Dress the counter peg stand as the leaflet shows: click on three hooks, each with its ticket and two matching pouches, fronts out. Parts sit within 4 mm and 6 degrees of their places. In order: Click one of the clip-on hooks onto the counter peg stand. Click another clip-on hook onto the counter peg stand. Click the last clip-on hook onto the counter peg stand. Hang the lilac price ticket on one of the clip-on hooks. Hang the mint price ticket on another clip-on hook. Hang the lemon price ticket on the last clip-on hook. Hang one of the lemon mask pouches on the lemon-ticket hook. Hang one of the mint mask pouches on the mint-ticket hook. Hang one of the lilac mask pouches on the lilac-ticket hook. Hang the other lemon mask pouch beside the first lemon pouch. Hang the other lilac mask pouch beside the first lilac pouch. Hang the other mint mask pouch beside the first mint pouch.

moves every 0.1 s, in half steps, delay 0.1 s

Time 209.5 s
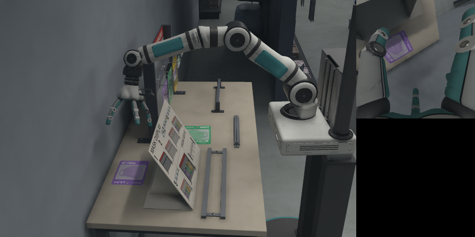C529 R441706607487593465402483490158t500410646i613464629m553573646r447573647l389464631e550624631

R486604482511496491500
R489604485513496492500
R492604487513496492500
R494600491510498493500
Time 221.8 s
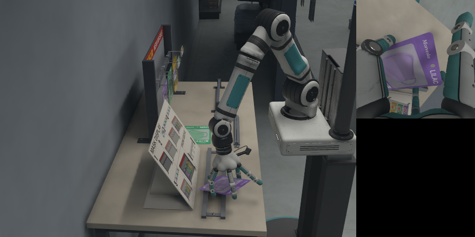C529 R542750564512599488448496414130t500424646i608465634m541556647r457559646l391465633e581604604

R500498503
hold
R503502500502500501500
R506516499509500509500
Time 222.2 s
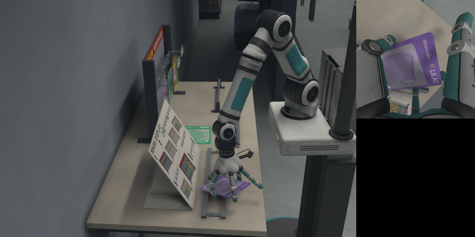C529 R542750564511599489448496415130t500424646i608465634m541556647r457559646l391465633e581604604

R508530496517500514500
R508532496518500516500
R505524496512500514500
R504510501506500509500
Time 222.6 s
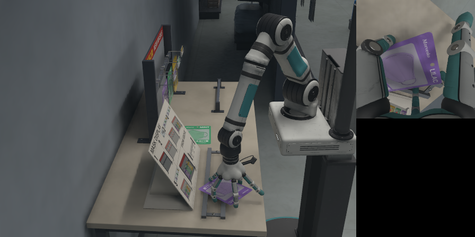C529 R543757563500600500448501414130t500424646i608465634m541556647r457559646l391465633e581607597

hold
R500498503
hold
hold
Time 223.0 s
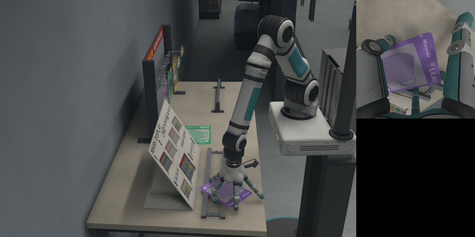C529 R543758563499600501448500414130t500424646i608465634m541556647r457559646l391465633e582607597

hold
Ri502499498r501499500l499499499
Rt500501500i501500500r500500501l499500500
Rt500499500m500501500r500501500
Rm501501500r499501500
Rt500498500i499500501m501502500
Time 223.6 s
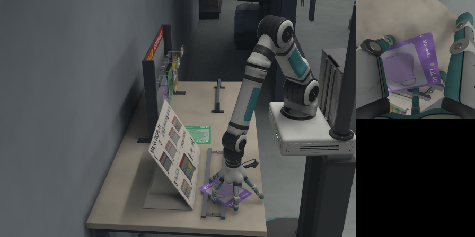C529 R543758563499600501448500414132t500423646i608465634m541557647r456560646l391465633e582607597

Rt500498500i500499500m501502500r499501500
Rt500495500m503505500r497504500
Rt500494500i503499498m506508500r495506500l499499499
Rt500492500i504499497m508510500r494508500l497499498
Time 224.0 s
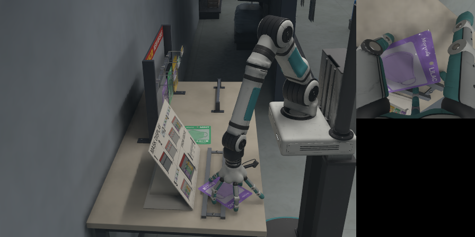C529 R543758563499600501448500414146t500416646i608464633m546564647r452565647l391465632e582607597

Rt500493500i504499496m508510499r494508500l497499497
Rt500495500m505507499r496506500
Ri503500498
Ri503500498l499499499
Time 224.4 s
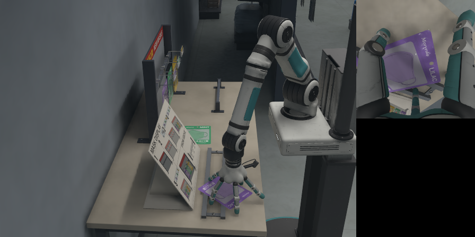C529 R543758563499600501448500414158t500410646i609464632m553572646r447573646l388464630e582607597

Ri504499497
hold
hold
R502496501
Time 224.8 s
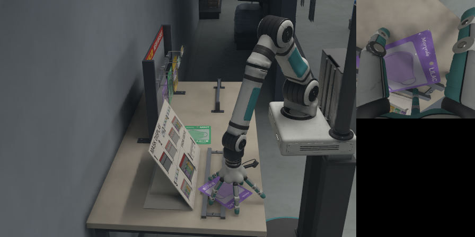C529 R543757563499600501448500414158t500410646i613464629m553573646r447573646l387463629e582607597

hold
R503488502
R503474502
R490464510500508500500
